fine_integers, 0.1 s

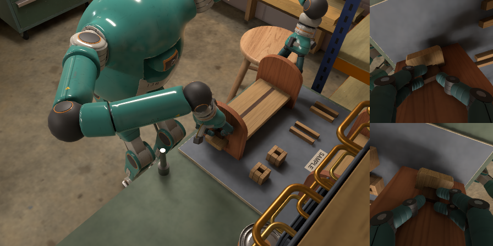R 488 -91 960, 0 42 -91, -93 -34 -16, 14, tips 0 -18 145, 12 16 146, -12 11 143. L 479 254 958, 4 -42 -91, 94 -28 18, 16, tips 0 16 144, 12 -15 146, -12 -19 147. Base. Camera 881 -626 1767, -45 46 -76, 70 71 2
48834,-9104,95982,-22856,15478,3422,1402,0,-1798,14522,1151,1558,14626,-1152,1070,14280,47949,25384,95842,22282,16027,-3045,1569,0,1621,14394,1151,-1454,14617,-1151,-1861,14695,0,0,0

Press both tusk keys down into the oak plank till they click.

48942,-9043,94767,-22993,15572,3421,0,0,-998,14222,1151,1058,14426,-1152,1292,14503,47901,25374,94653,22453,16172,-3256,0,0,1339,14324,1151,-1157,14491,-1152,-1256,14495,9,-14,0
